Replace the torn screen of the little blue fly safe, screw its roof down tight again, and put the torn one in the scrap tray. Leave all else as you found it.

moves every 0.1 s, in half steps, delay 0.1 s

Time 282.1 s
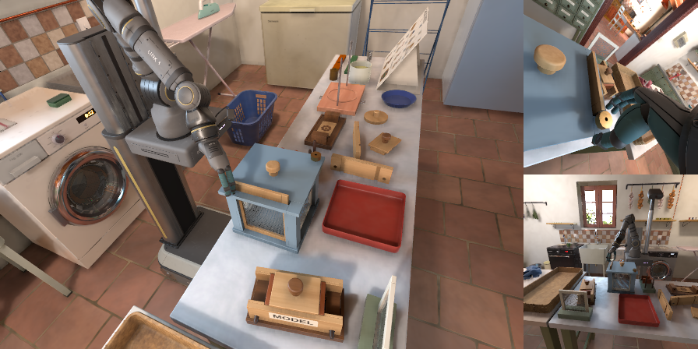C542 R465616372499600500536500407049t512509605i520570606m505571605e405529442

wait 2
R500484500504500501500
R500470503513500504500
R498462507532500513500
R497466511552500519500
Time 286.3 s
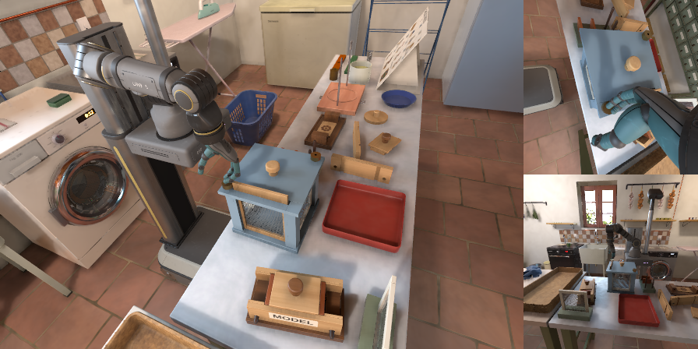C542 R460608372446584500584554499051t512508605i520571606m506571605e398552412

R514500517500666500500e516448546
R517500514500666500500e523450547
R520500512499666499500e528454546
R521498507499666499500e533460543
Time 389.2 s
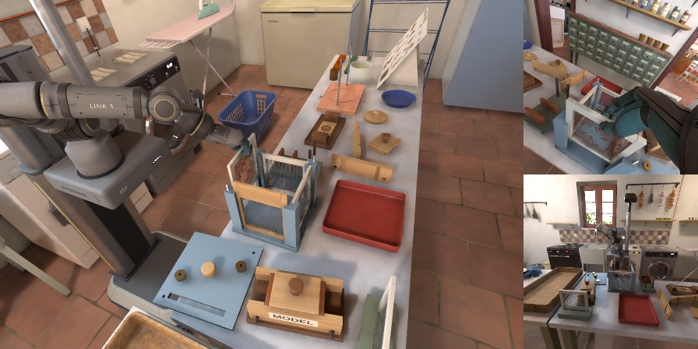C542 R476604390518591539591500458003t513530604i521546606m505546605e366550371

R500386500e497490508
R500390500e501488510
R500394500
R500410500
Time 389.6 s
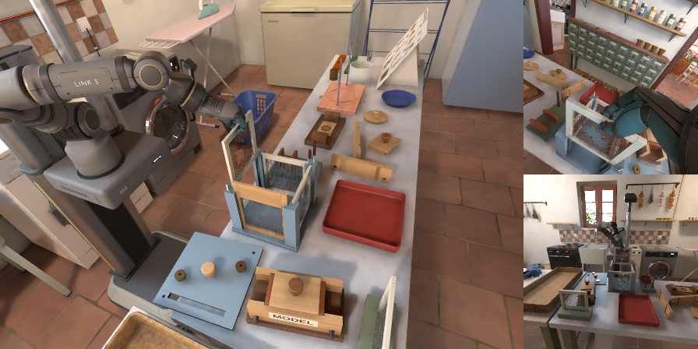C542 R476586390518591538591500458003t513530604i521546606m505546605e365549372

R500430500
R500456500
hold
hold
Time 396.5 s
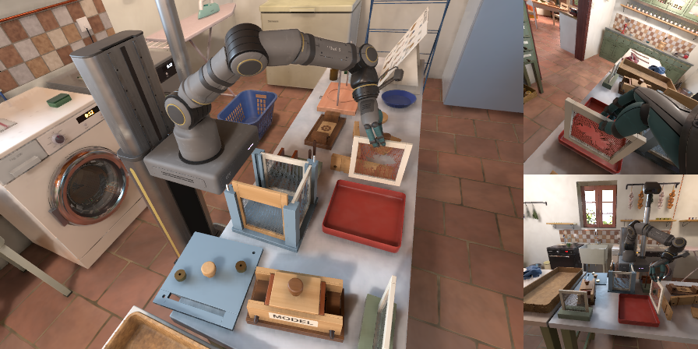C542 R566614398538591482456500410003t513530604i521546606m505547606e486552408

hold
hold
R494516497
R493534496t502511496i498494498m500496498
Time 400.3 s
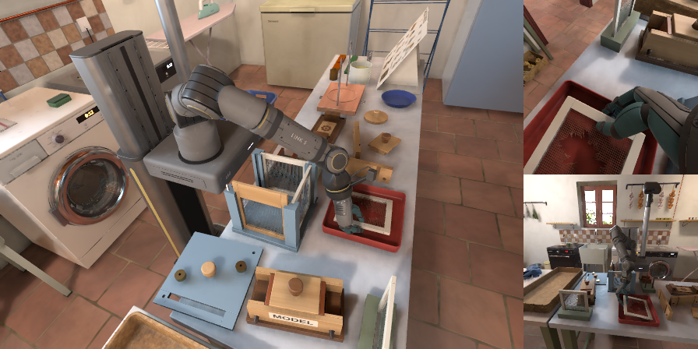C542 R549655364558579522462550422010t517527604i521553607m506546607e467560379

Rt498492500i499507499m500513499
Rt496491500i499503498m500514499
Rt495492500i500501498m499515499
Rt497499500i500498499m499513500
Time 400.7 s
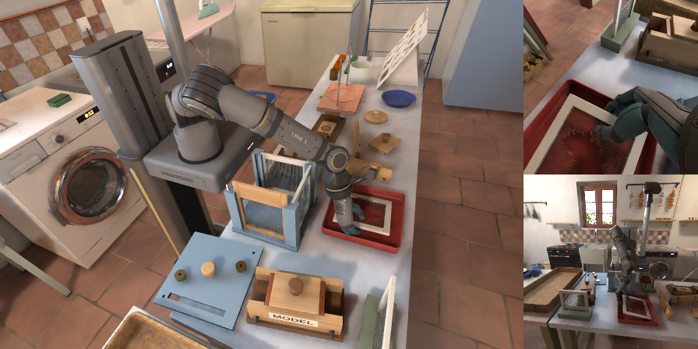C542 R549655364557579522462549421023t515520604i520558606m506552604e467560379

Rt499503500
Rt500505500m498510501
Rm498508502
hold
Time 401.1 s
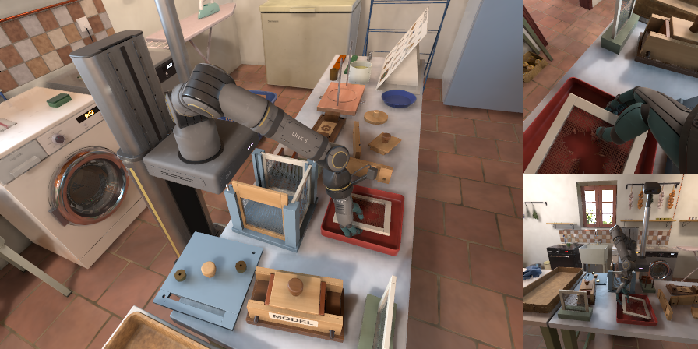C542 R549655364557579521462548421024t513521604i520556606m506559604e467560379

hold
R499506496t500496500i500504500m498507501
R497502494t500493500i500507500m498510500
R497500491t500493500m498511500
R496498490
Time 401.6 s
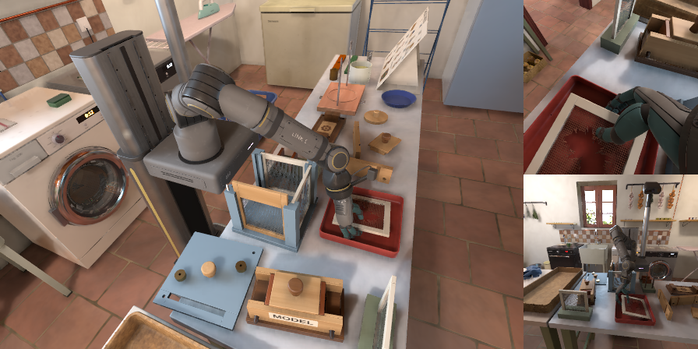C542 R549655363557579521462548421033t513518604i520561606m505566605e467560379

Rm499504500
Rm500501500
Rm500499500
Rm500497500
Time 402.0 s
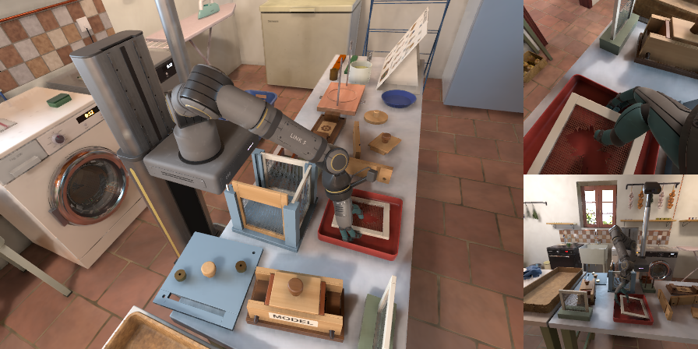C542 R548654362557579522462549422039t513515604i520563606m504571605e466560379

Rm500496500
Rm501496500
R501500501497498503500m501496500
R503500503490496510500m501497500
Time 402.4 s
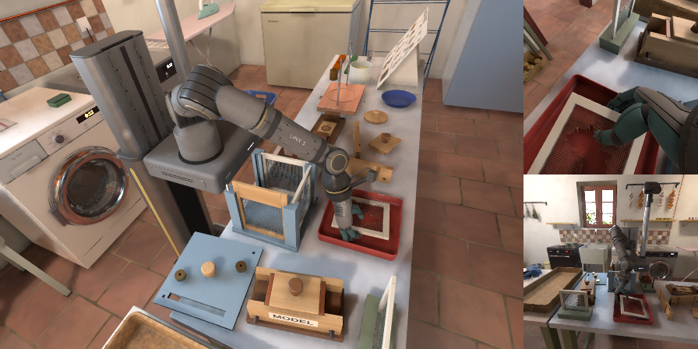C542 R548655362558579522462550422037t513515604i520563606m505566605e466560378

R504500504483494520500
R506502506478494527500
R507502504474494531500
R506506503473494532500e548518523
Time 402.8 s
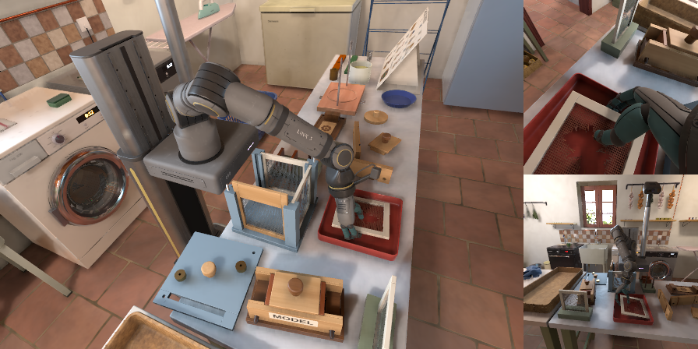C542 R548655363549586517460539417036t513515604i520563606m505564605e469560380

R506506503473494532500
R503508500473496532500
R503506500474496534500
R503506500474498534500
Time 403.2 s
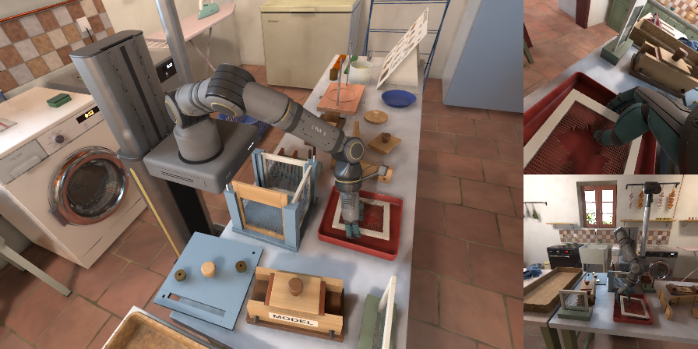C542 R549656363533594505458520412037t513514604i520564606m505564605e477563384

R501504499471498533500
R501504499467500529500m500498499
R500502497466500525500
R500504497469500519500
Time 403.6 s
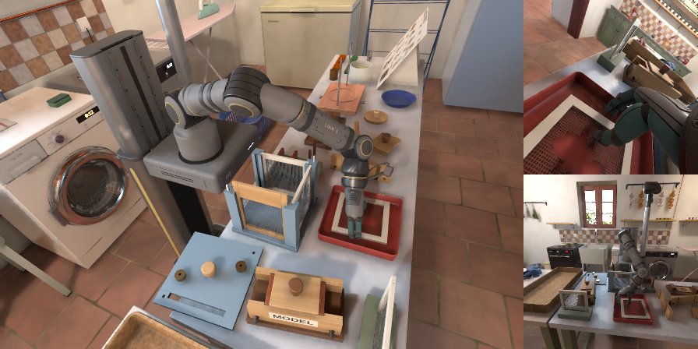C542 R548657362516598491457498410037t513515604i520564606m505564605e484567390

R500502497474500514500
hold
hold
R500502500
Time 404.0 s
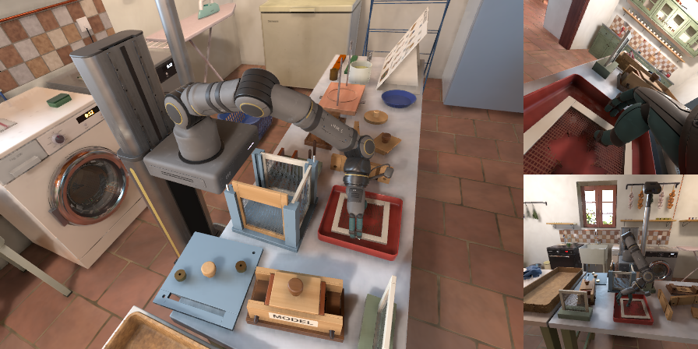C542 R548657362509597478457483411036t513515604i520563606m505564605e489570394

hold
hold
R499486499
R499464499
R499432499e480462497
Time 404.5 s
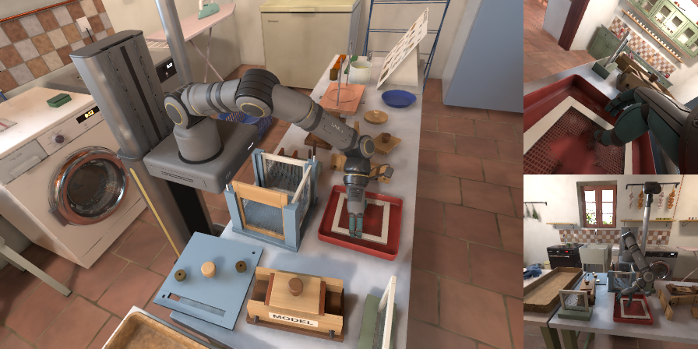C542 R548657362508597477457483411036t513515604i520563606m505564605e490570395

R499404499501496501500e470444498
R500390497503484506500e460434497
R500386494507470510500
R500388489510460516500
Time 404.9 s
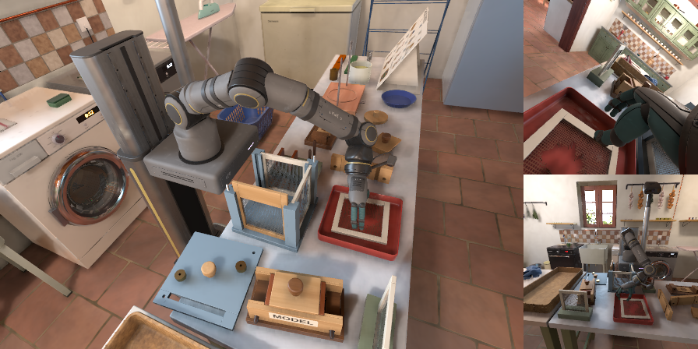C542 R548645361508597478459483410036t513515604i520563606m505564605e486563394

R502390484511454517500
R503392477510452519500
R503396469510452519500
R503400460507452518500
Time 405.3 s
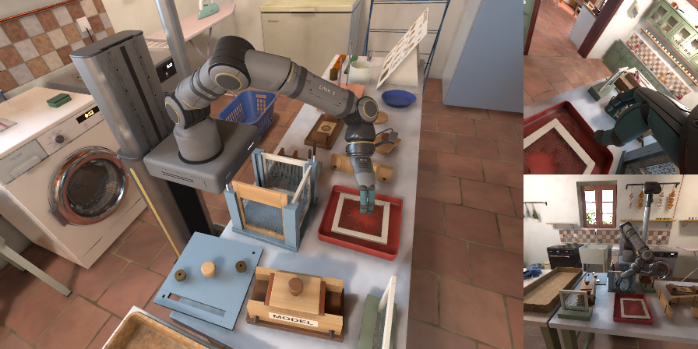C542 R548628360504599484482485403036t513515604i520563606m505564605e477552394

R504406449505452520500e453472489
R504416438503450520500
R504428427503450520500
R501442415501450521500
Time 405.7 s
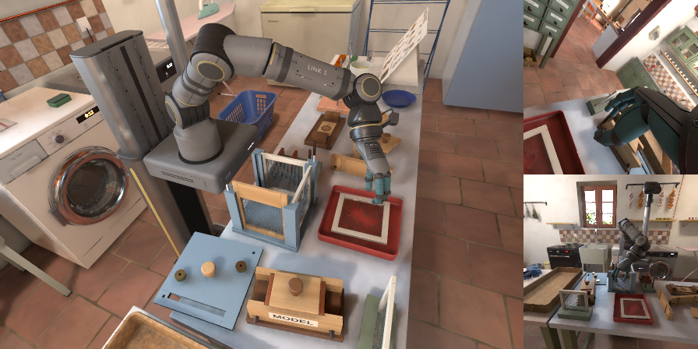C542 R549613353498599488509489401036t513515604i520563606m505564605e470546394

R500456408500452520500
R497470402498452521500
R493482398497452520500
R489492397495450518500
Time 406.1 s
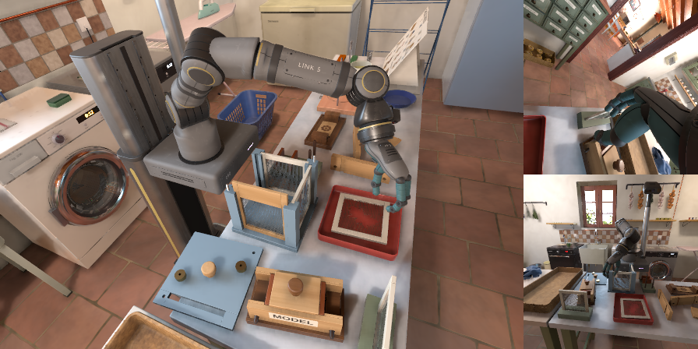C542 R549605340490599487536492407036t513515604i520563606m505564605e467547389

R486498397495450518500e484538454
R483502394493450518500e485544453
R480506394491450517500
R476510395488452517500
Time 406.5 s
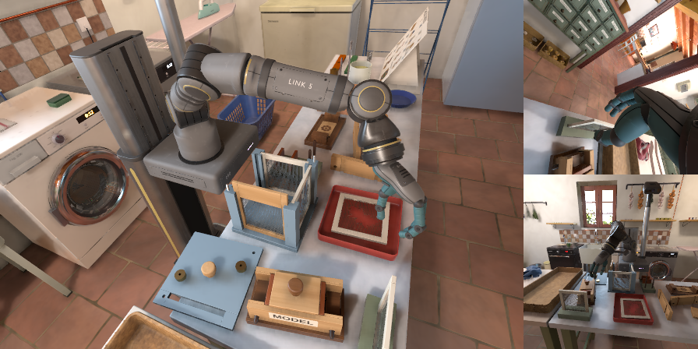C542 R547604324484597482560495420036t513515604i520563606m505564605e465553383

R472516396488452517500
R470524401488452517500
R469536408487452515500
R474544427487456513500
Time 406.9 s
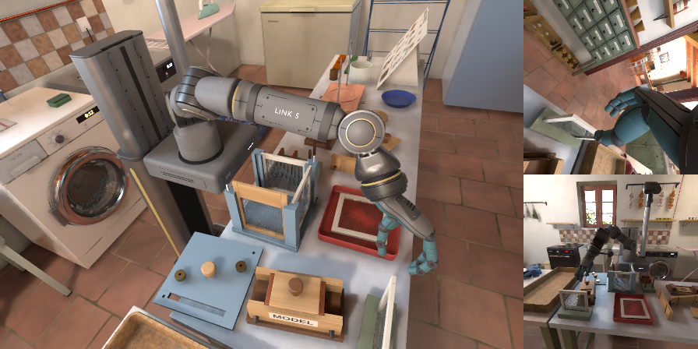C542 R543606307481594472579498438036t513515604i520563606m505564605e464561377

R481546452489464511500
R489534474493476507500
hold
R499508496
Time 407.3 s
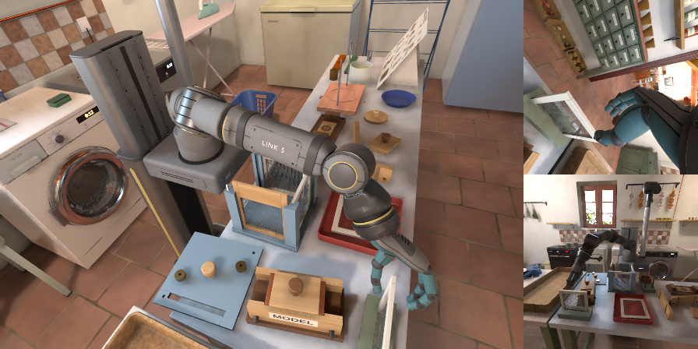C542 R540613297482591463590500456036t513515604i520563606m505564605e462567373

hold
hold
hold
hold
hold
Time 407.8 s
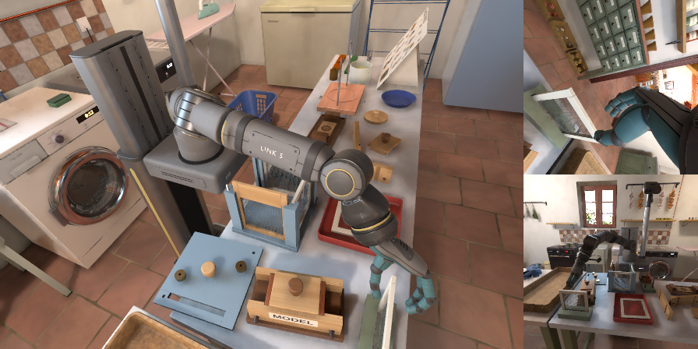C542 R539614297482591462591500458036t513515604i520563606m505564605e462568372

R500498503
hold
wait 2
R502514493t500502500i500496499m500498500
R503530489t500504500i500494499m500496500
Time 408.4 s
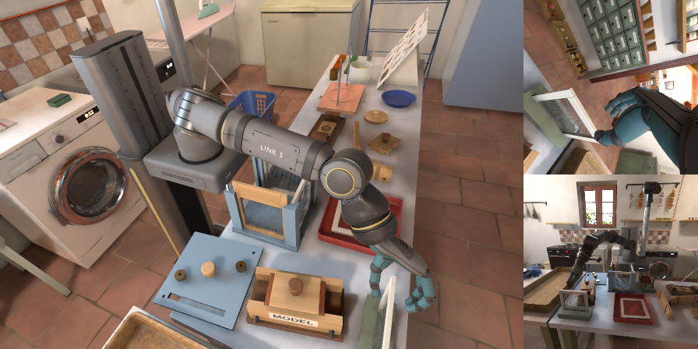C542 R539614297482591462591500458036t513515604i520563606m505564605e461568372

R504552487t500504500i500495500m500496500
R503564492t500504500i500496500m500496500
R501560496t500504500i500496500m500496500
R500550500i500496500m500496500e493522493
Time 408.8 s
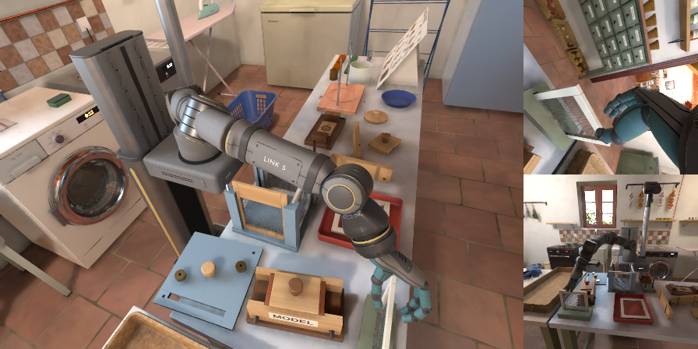C542 R540621295482591462591500458027t513519604i520557605m505559605e463571371

R500530500t500504500i500496500m500496500e496514496
Rt500504500i500496500m500496500e496510496
Rt500504500i500496500m500496500
Rt500504500i500496500m500496500
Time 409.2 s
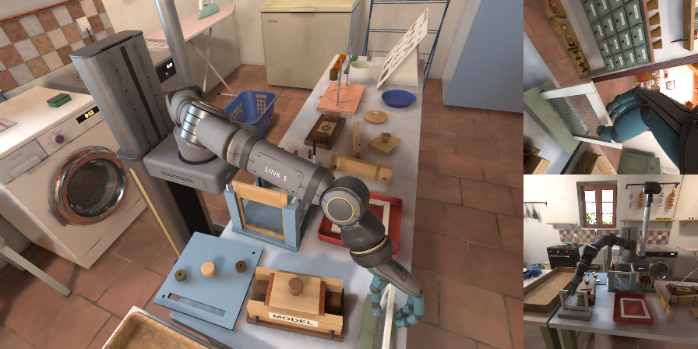C542 R540627295482591462591500458018t513523604i520553605m505554605e463574371

Rt500504500i500496500m500496500
Rt499504500i500496500m500496500
Rt499504500i500495500m500496500
Rt500504500i500495500m500496500
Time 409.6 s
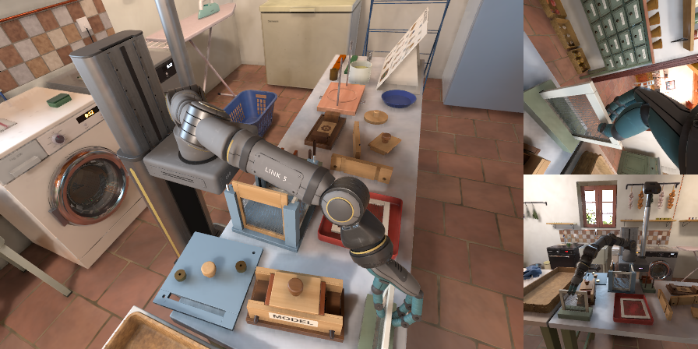C542 R540627295482591462591500458009t513528604i520548605m505550605e462574370

Rt500505500i500495500m500496500
Rt500499500i500500499m500495500
Rt500502499i499498499m500499500
Rt502517494i498492497m500494497
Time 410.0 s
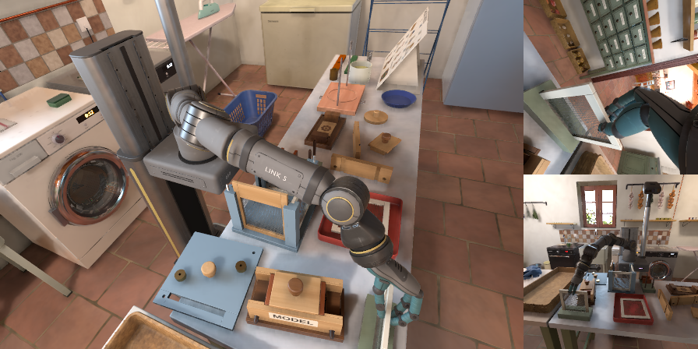C542 R540627295482591462591500458006t512528605i520546606m505546606e462574370

Rt504533484i496485493m499488492
Rt506541474i495479489m498482488
Rm498482488
R500488500i495479489
R500472500i495478488
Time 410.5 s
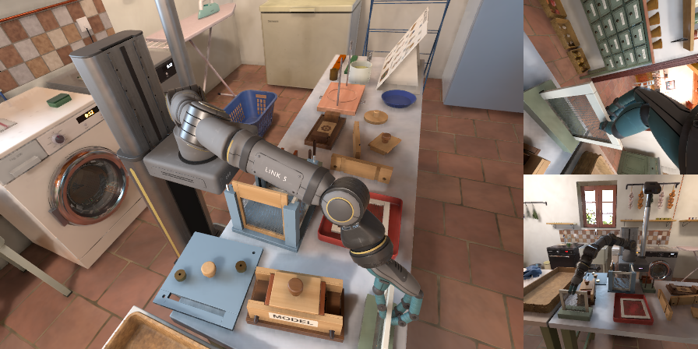C542 R540627295482591462591500458002t512531604i520545605m505545605e462574370

R500446500
R500422500
R499416501
R499424501
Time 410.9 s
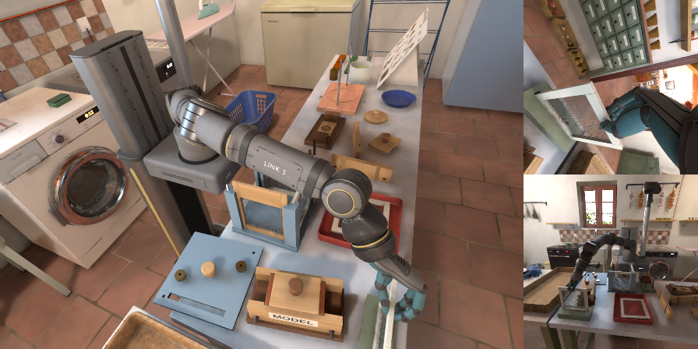C542 R540620295482591462591500458002t512531604i520545605m505545605e463572371

R500448500
R501472501
hold
hold
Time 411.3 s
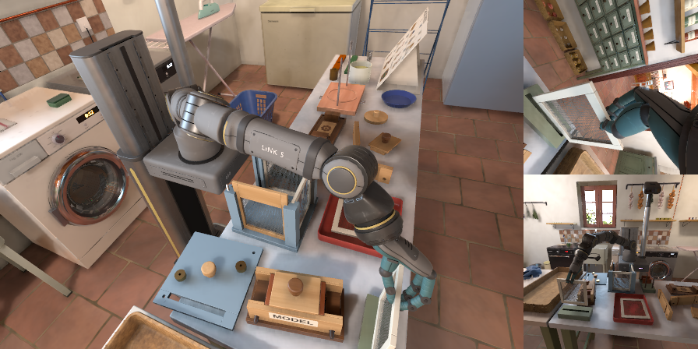C542 R540611295482591462591500458002t512531604i520545605m505545605e464569372

hold
hold
R500478500
R497454503
R493416510
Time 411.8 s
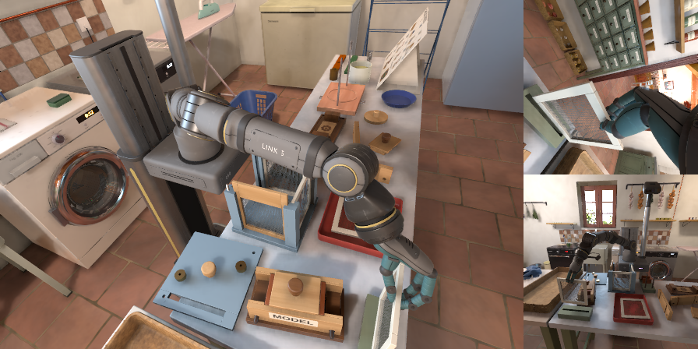C542 R540610295482591462591500458002t512531604i520545605m505545605e464569373

R484390518
R477370528
R471360533
R468360539e478448524
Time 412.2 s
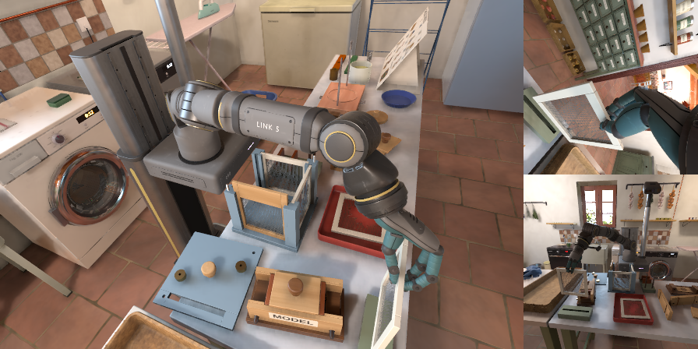C542 R538596297482591462591500458002t512531604i520545605m505545605e463564375

R467370543
R467400543
R468434539
R477466528
